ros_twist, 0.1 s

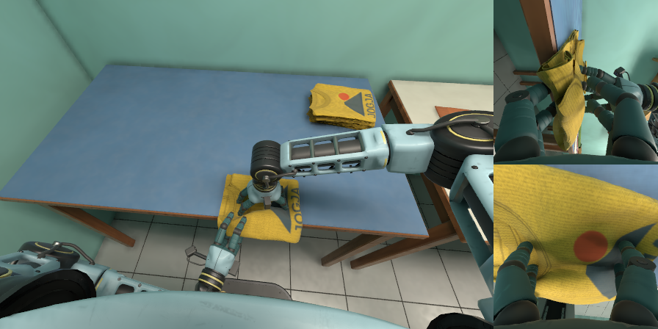R 369 -14 20, 1 -2 -100, 22 -98 2, 112, tips 19 -66 131, 19 66 131, -19 66 131, -19 -66 131. L 304 53 21, 96 -27 -9, 9 -2 100, 33, tips 19 22 132, 19 -27 131, -19 -25 131, -19 25 131. Base. Head 6 56. Camera 122 8 589, 55 5 -83, 10 -100 0

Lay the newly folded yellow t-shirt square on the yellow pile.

right_twist: {linear: {x: 0.000, y: 0.000, z: 0.000}, angular: {x: 0.00, y: 0.00, z: 0.00}}
right_gripper: {position: 0.112}
right_thumb: {thumb_x: 0.000, thumb_y: 0.000, thumb_z: 0.000}
right_index: {index_x: 0.000, index_y: 0.000, index_z: 0.000}
right_middle: {middle_x: 0.000, middle_y: 0.000, middle_z: 0.000}
right_ring: {ring_x: 0.000, ring_y: 0.000, ring_z: 0.000}
left_twist: {linear: {x: -0.001, y: 0.001, z: -0.006}, angular: {x: 0.00, y: 0.00, z: 0.00}}
left_gripper: {position: 0.024}
left_thumb: {thumb_x: 0.000, thumb_y: -0.019, thumb_z: 0.000}
left_index: {index_x: 0.000, index_y: 0.015, index_z: 0.000}
left_middle: {middle_x: 0.000, middle_y: 0.014, middle_z: 0.000}
left_ring: {ring_x: 0.000, ring_y: -0.016, ring_z: 0.000}
cmd_vel: {linear: {x: 0.000, y: 0.000}, angular: {z: 0.00}}
head: {pan: 0.00, tilt: 0.00}
